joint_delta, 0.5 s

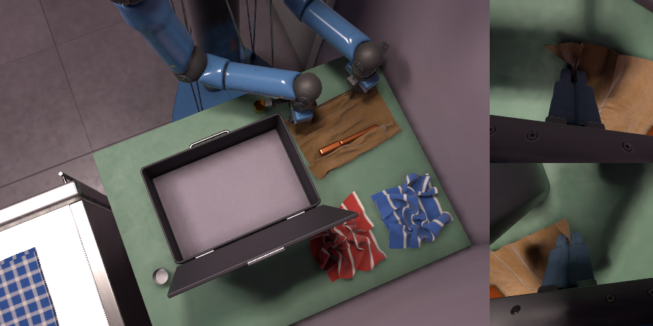R joints -54 7 93 -2 -103 -29, 314 98 14, 1 -5 -100, -99 13 -1, 4. L joints 20 -21 120 -7 -97 -96, 292 321 14, 0 12 -99, 96 26 3, 4. Torso joints 687. Base. Camera 674 -210 1339, -21 8 -97, 37 93 0

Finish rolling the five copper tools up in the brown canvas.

R506506489499500493496 L496510489496497503496 B500500500
